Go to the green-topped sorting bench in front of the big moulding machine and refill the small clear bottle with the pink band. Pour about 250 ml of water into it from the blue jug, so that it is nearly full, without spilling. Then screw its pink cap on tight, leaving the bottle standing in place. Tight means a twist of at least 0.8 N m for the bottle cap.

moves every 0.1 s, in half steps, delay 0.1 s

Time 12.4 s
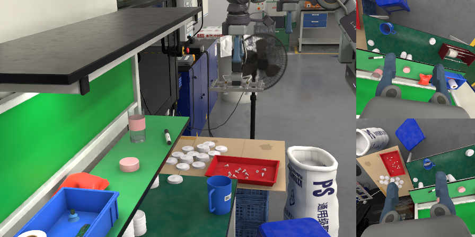C520 R599558630500600500478500403072e652510652 L543565554500600500478500403072e605519543

hold
R500504500 L500504500
R500512500e500512500 L500512500e500512500
R500524500e502524499 L500522500e500524500
R500536500e502538496 L500536500e501538502
R500548500e498546501 L500548500e500546500
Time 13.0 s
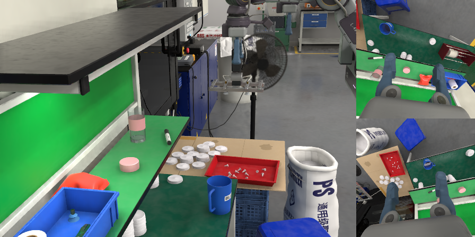C520 R599560630500600500478500403072e651512652 L543567554500600500478500403072e605520543

R500558500e496554511 L500560500e498550494
R500562500e494554515 L500562500e497552493
R500558500e496552511 L500558500e499550496
R500552500e498552504 L500552500e500550497
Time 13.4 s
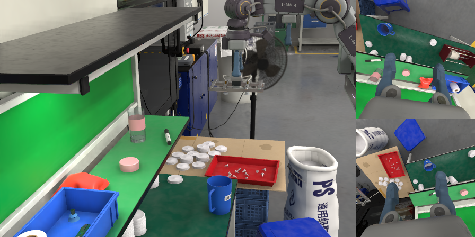C520 R599569630500600500478500402072e651521654 L543577554500600500478500402072e605529542

R500550500e500552500 L500550500e500550500
R500548500e500550497 L500548500e501550502
R500550500e502550499 L500548500e500550500
R500548500e503550498 L500548500e501550502
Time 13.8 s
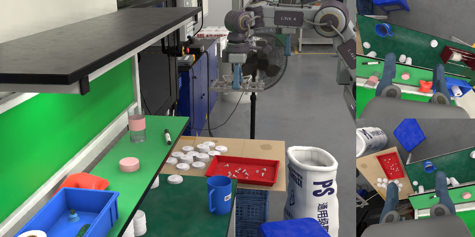C520 R599579630500600500478500403072e650530654 L543586554500600500478500402072e605538542

R500550500e502550499 L500550500e500550500
R500550500e500550500 L500550500e500550500
R500550500e498550501 L500550500e500550500
R502550499e498550501 L500550500e500550500
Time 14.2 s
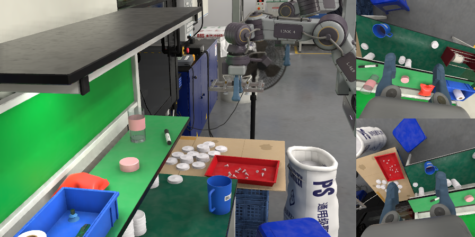C520 R599587630500600500478500403072e651539654 L543595554500600500478500403072e605547542

R500548500e502550499 L500548500e500550500
R500548500e502550499 L500548500e500550500
R500548500e502550499 L500548500e501550502
R500550500e500550500 L500550500e500550500
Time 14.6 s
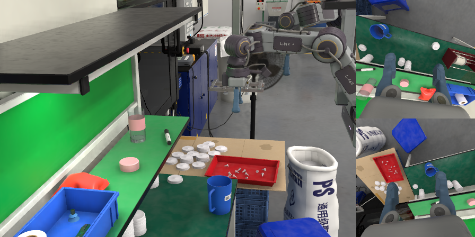C520 R599596630500600500478500403072e651547654 L543604554500600500478500403072e605556542

R500550500e500550500 L500550500e500550500
R500544500e504548492 L500544500e501550504
R500534500e508542484 L500534500e502546509
R500520500e506528485 L500520500e502532506
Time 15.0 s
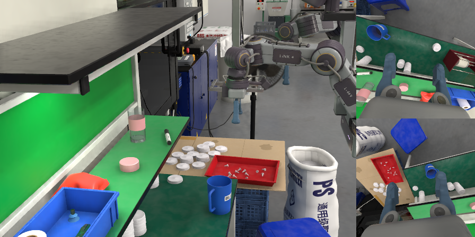C520 R599605630500600500478500402072e651556654 L543612554500600500478500403072e605565542

hold
L500502500
hold
hold
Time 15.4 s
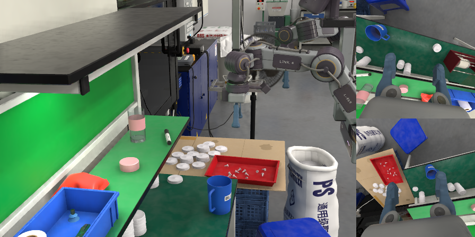C520 R599607630500600500478500403072e652560652 L543615554500600500478500403072e606569543

B500500501
B503503509
B508509525
B513515543
B516519556
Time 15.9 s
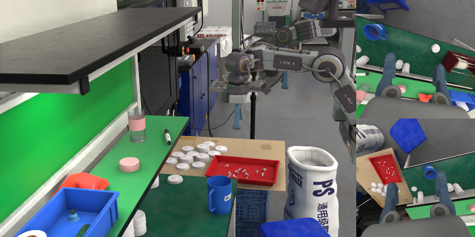C520 R596607627500600500481500402072e648560650 L543615549500600500481500402072e605568540

B518522564
B519523566
B518522563
B515519554
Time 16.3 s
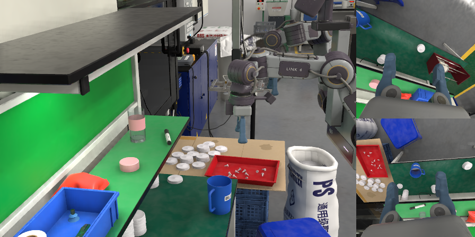C520 R580607606500600500499500400072e627560639 L542615520500600500499500400072e606568522

B511514540
B507508523
hold
hold
